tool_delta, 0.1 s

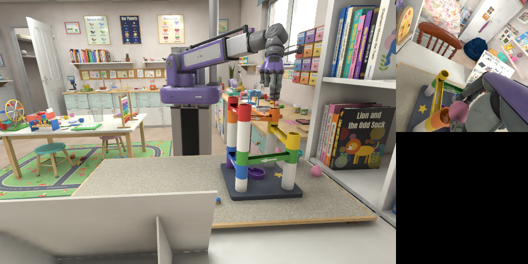R 267 97 720, 0 100 1, -36 1 -93, 29, tips 15 25 122, 24 69 123, 6 70 123, -8 29 64, -17 31 57. Base. Camera 415, -1 30 95, 100 2 0

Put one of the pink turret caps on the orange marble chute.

R504502515500501499485t501512497i499494499m500494498r500499499l500500501 B500500500
